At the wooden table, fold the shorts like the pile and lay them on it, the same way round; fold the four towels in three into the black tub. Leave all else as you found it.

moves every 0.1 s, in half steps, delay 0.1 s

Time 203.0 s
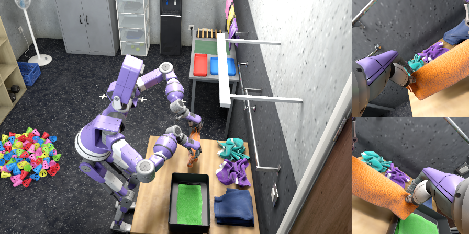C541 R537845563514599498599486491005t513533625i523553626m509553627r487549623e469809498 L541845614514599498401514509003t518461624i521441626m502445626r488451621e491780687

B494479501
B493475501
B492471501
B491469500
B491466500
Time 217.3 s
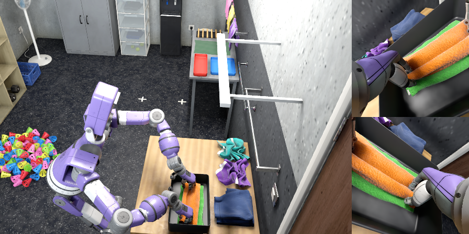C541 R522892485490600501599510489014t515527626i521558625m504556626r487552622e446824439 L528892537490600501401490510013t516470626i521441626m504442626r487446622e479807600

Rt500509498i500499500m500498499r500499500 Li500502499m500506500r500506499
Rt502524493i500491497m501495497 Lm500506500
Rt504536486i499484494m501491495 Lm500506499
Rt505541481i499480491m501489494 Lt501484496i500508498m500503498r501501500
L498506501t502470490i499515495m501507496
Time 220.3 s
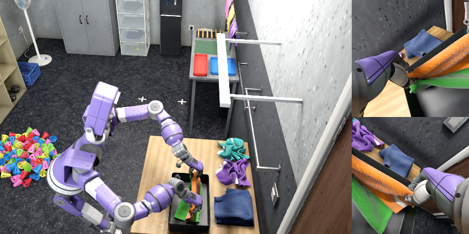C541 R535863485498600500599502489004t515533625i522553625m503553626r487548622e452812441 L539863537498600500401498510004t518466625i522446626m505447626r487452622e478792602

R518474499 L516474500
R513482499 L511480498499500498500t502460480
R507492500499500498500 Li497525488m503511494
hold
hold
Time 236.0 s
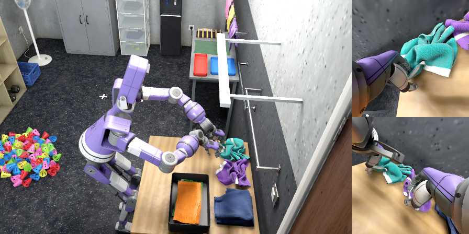C541 R570875592509600501599491507027t515526624i521568626m504568625r487569621e498823528 L586895636500600500405500468036t515479624i521428625m504428626r488427621e506814667

hold
L500502500t500497500i500503500m500504499r500502500
Lt500495500i500505500m500506499r500504500
L503502501i500505500m500506500r500504500
L503502501t500496500i500505500m500505500r500504500
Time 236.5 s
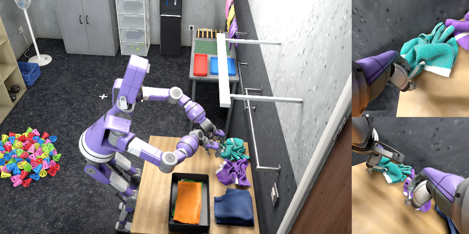C541 R570875592509600501599491507027t515526624i521568626m504568625r487569621e498823528 L586895636500600500405500468027t515475624i521432625m504433625r488430621e506814667

L503504501t500496500i500505500m500505500r500504500
L501504502t500496500i500505500m500505500r500504500
Lt500496500i500505500m500505500r500504500
Lt500496500i500505500m500505500r500504500
Lt499496500i500505500m500505500r500504500
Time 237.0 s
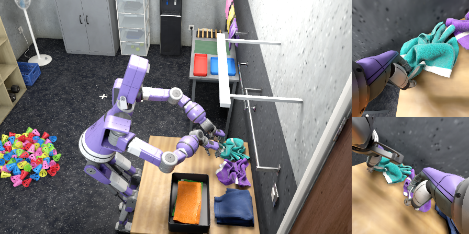C541 R570875592509600501599491507027t515526624i521568626m504568625r487569621e498823528 L586896636500600500405500468014t516469624i521440626m504440625r488436621e506815667

Lt499496500i500505500m500505500r500504500
Lt500496500i500506500m500505500r500504500
Lt500495500i500506500m500505500r500504500
Lt500495500i500506500m500505500r500504500
Lt500495500i500506499m500505500r500504500
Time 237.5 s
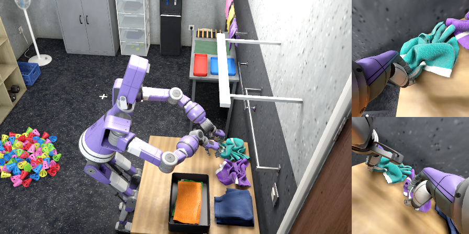C541 R570875592509600501599491507027t515526624i521568626m504568625r487569621e498823528 L586896636500600500405500468001t515464625i521447626m504448626r488442621e506815667

Lt500494499i500506498m500506499r500504500
Lt500492499m500505499r500504500
Lt501489497i499507498m500503498r500508500
Lt502475490i498515494m501507496
Lt504463481i496523489m501511493
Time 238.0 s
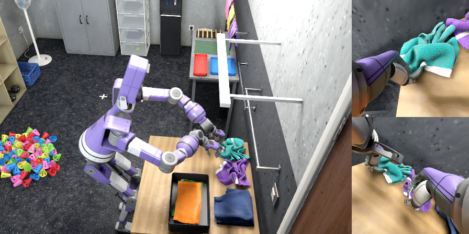C541 R570875592509600501599491507027t515526624i521568626m504568625r487569621e498823528 L586896636500600500405500468000t516462625i523449626m504450626r488451622e506815667

Lt504461479i495524488m501512493
Li493522489
Li495524488m502510495
Lt505463480
hold
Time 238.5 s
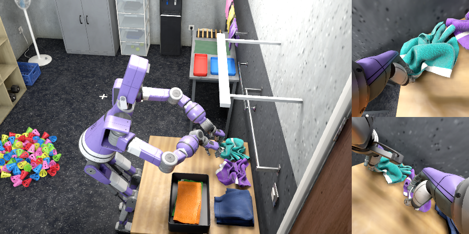C541 R570875592509600501599491507027t515526624i521568626m504568625r487569621e498823528 L586896636500600500405500468000t515460625i522449626m504453625r488453621e506815667

hold
hold
L499490503497502499500
L497480506496506498500
L495466512494512497500
L493460516493514495500
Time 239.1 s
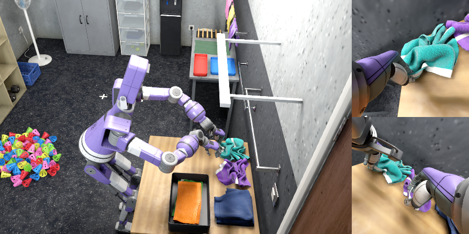C541 R570875592509600501599491507027t515526624i521568626m504568625r487569621e498823528 L586893637501600498404501471000t515460625i522449626m504453625r488453621e506812672

L492456521490516494500
L491456524489518493500
L489458529490516494500e479470559
L489458532488512495500
L490460534489512497500
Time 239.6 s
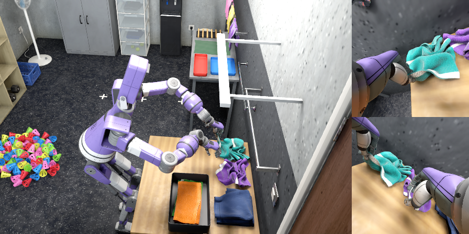C541 R570875592509600501599491507027t515526624i521568626m504568625r487569621e498823528 L584882643506599489401504485000t515460625i522449626m504453625r488453621e500804688

L489462537491512496500
L488462539491512496500
L487466542489510497500
L490468543489510497500
L491474540492510498500
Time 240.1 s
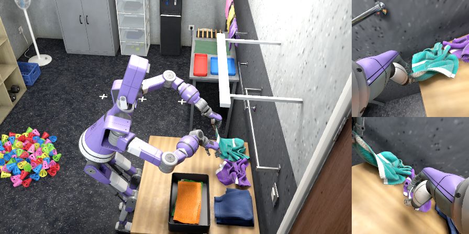C541 R570875592509600501599491507027t515526624i521568626m504568625r487569621e498823528 L581872652508597479400507494000t515460625i522449626m504453625r488453621e492800701

L492480535494508497500e477486528
L494486525496506498500
L496494514497504499500
L499498505
hold
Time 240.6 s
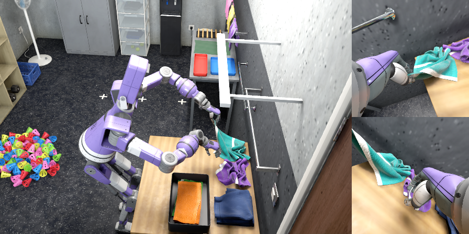C541 R570875592509600501599491507027t515526624i521568626m504568625r487569621e498823528 L579868659508596474400509500000t515460625i522449626m504453625r488453621e489799705

hold
hold
hold
hold
R505500513
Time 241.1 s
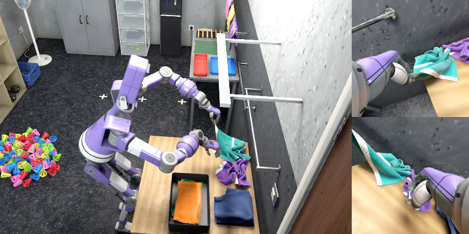C541 R570875592509600501599491507027t515526624i521568626m504568625r487569621e498823528 L579868659508596474400508500000t515460625i522449626m504453625r488453621e489799705

R511502526500498500500
R517504541499498503500
R520508551499498503500
R522512557499498503500e517498562
R522518554499498503500e516498563
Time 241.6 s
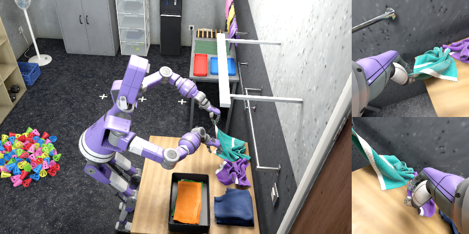C541 R573877601507600500599493508027t515526624i521568626m504568625r487569621e501824540 L579868659508596474400508500000t515460625i522449626m504453625r488453621e489799705

R523522551499498503500e511502566
R523526547500498504500
R522528542502496503500
R520534539501496502500
R519538533499498503500
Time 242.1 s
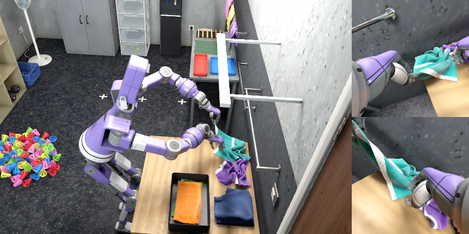C541 R579883614503600501599497511027t515526624i521568626m504568625r487569621e503825557 L579868659508596474400508500000t515460625i522449626m504453625r488453621e489799705

R516542528499498503500
R514538520499498503500
R510530513
R506516506500500500500
hold
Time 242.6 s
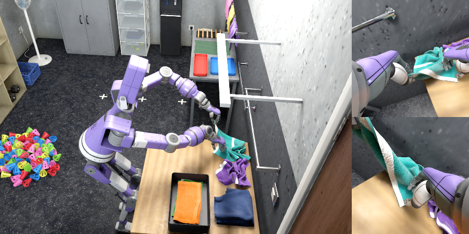C541 R583893620500600500599500512027t515526624i521568626m504568625r487569621e501828571 L579868659508596474400508500000t515460625i522449626m504453625r488453621e489799705

hold
hold
R499506498
R499514498
R499518498
R500518500
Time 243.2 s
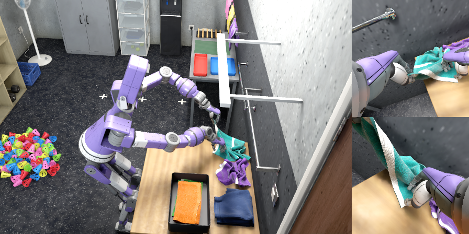C541 R583895620500600500599500512027t515526624i521568626m504568625r487569621e500829571 L579868659508596474400508500000t515460625i522449626m504453625r488453621e489799705

R500518500
R498516501
R498510501
R500504500
hold
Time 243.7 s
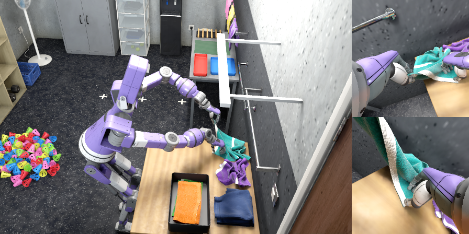C541 R583898620500600500599500512027t515526624i521568626m504568625r487569621e499830573 L579868659508596474400508500000t515460625i522449626m504453625r488453621e489799705

Rt501499501
Rt501502500i500496499m500497500r500498500
Rt501505500i500494500m500495500r500496500
R503502501t500505500m500495500r500496500
R504504500t500505500i500495500m500495500r500496500
R504504500t500504500i500494500m500495500r500496500
R504504500t500505500i500494500m500495500r500496500
